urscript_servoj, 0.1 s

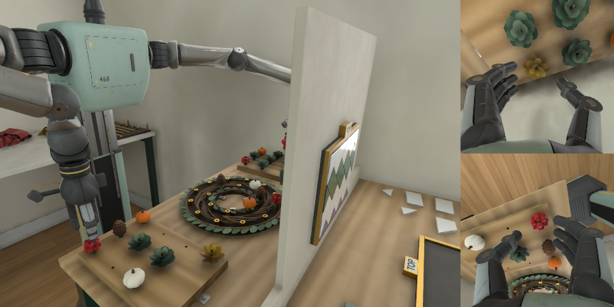R joints 100 65 -125 129 -67 -12 -10, 365 -311 79, 0 0 -100, -94 33 0, 54, tips 0 -36 145, 23 35 147, 0 36 147, -23 35 147. L joints 90 44 -122 39 -68 25 60, 604 562 84, 1 -1 -100, -87 49 -1, 66, tips 0 43 145, 23 -41 146, 0 -41 147, -23 -41 147. Torso joints 818. Base. Camera 946 -581 470, -49 80 -34, 85 53 0
servoj([1.7504, 1.1395, -2.1740, 2.2532, -1.1712, -0.2127, -0.1817]) # right
rq_move(146) # right
set_thumb([0.000, -0.036, 0.145]) # right
set_index([0.023, 0.035, 0.147]) # right
set_middle([0.000, 0.036, 0.147]) # right
set_ring([-0.023, 0.035, 0.147]) # right
servoj([1.5684, 0.7671, -2.1369, 0.6744, -1.1797, 0.4437, 1.0521]) # left
rq_move(121) # left
set_thumb([0.000, 0.043, 0.145]) # left
set_index([0.023, -0.041, 0.146]) # left
set_middle([0.000, -0.041, 0.147]) # left
set_ring([-0.023, -0.041, 0.147]) # left
set_torso([0.818])
set_base([0.000, 0.000, 0.0000])

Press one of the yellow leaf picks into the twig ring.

set_thumb([0.000, -0.036, 0.146]) # right
set_ring([-0.023, 0.034, 0.147]) # right
servoj([1.5560, 0.7619, -2.1382, 0.6614, -1.1693, 0.4454, 1.0523]) # left
set_thumb([0.000, 0.042, 0.145]) # left
set_middle([0.000, -0.042, 0.147]) # left
set_base([0.000, 0.000, -0.0004])
